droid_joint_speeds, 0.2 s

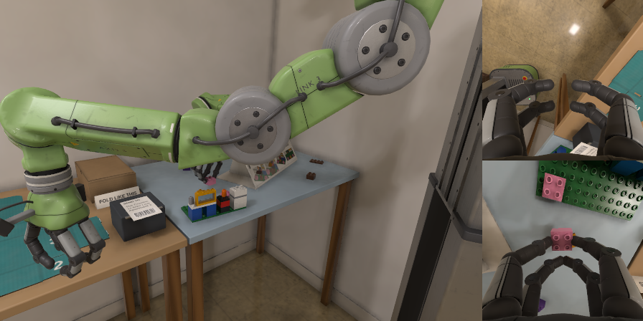R joints 1 29 6 50 148 102 78, 590 -206 63, 0 0 -100, 36 93 0, 25, tips 19 -21 146, 18 20 146, -18 5 145, -18 -4 146. L joints 20 15 29 52 140 118 -62, 542 366 123, -1 0 -100, 100 -4 -1, 23, tips 19 19 130, 18 -20 130, -18 -19 131, -18 19 131. Torso joints 839. Base. Camera 126 629 467, 35 -88 -34, -92 -38 3

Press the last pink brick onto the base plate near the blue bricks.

[-0.43, 0.04, -0.05, 0.00, -0.01, 0.00, 0.94, 0.92, 0.000, 0.000, 0.000, 0.000, 0.000, 0.000, 0.000, 0.000, 0.000, 0.000, 0.000, 0.000, 0.00, 0.00, 0.00, 0.00, 0.00, 0.00, 0.00, 0.82, 0.000, 0.000, 0.000, 0.000, 0.000, 0.000, 0.000, 0.000, 0.000, 0.000, 0.000, 0.000, 0.000, 0.000, 0.000, 0.00]
